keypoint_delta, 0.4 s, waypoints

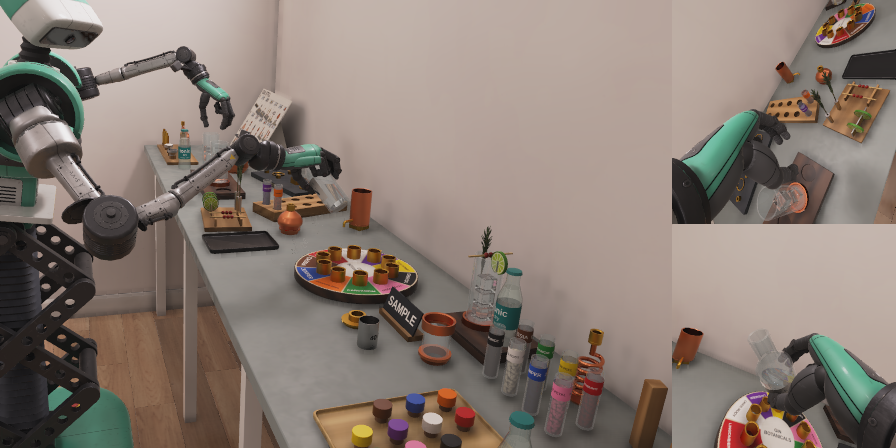R -5 351 1436, 51 76 39, 76 -62 21, 49, tips 15 13 124, 24 77 126, 7 77 126, -10 43 56, -22 42 51. L -350 322 1942, 0 100 -1, -97 0 24, 40, tips 15 -19 124, 24 -75 125, 6 -75 125, -10 -40 66, -21 -39 60. Base. Camera 568, 2 30 95, 100 -7 0

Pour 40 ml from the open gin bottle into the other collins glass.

R499499500513490502490508495t501530493i499486498m499484496r500500500l500500500 L500500500504500498495500501t500501500i500500500m500500500l501500499 B501501502
